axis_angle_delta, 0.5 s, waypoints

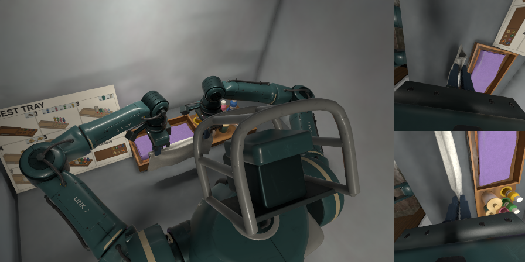R 409 -118 194, 1 0 -100, 100 0 1, 6. L 412 67 193, 1 1 -100, 100 0 1, 7. Base. Camera -102 244 903, 56 -36 -74, -45 -89 8

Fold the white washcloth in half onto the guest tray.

right position: 5.0 -0.2 -0.3; rotation: 0.02 -1.00 -0.07 4.2; gripper: 0.5
left position: 4.9 -0.1 -0.2; rotation: -0.02 -0.99 -0.13 4.0; gripper: 0.6
base: 0.0 0.0 0.0
